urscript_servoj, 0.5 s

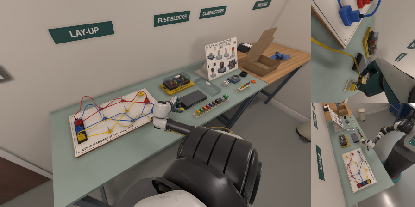R joints -18 43 105 -17 -97 33, 249 -585 85, -58 -56 -59, 72 -69 -6, 6, tips 16 32 124, 16 61 126, 7 45 63, -10 43 56, -22 42 51. Torso joints 435. Base. Head -52 45. Camera 54 -71 679, 42 -55 -72, -79 -62 1
servoj([-0.3123, 0.7547, 1.8279, -0.3053, -1.6878, 0.5841])
rq_move(238)
set_thumb([0.016, 0.032, 0.124])
set_index([0.016, 0.061, 0.126])
set_middle([0.007, 0.045, 0.063])
set_ring([-0.010, 0.043, 0.056])
set_little([-0.022, 0.042, 0.051])
set_torso([0.435])
set_base([0.000, 0.000, 0.0000])
set_head([-0.9076, 0.7933])

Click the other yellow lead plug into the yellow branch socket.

servoj([-0.2844, 0.7350, 1.8047, -0.3213, -1.6805, 0.5571])
rq_move(255)
set_thumb([0.017, 0.046, 0.120])
set_index([0.018, 0.046, 0.121])
set_base([-0.088, 0.005, 0.0001])
set_head([-0.9051, 0.7932])
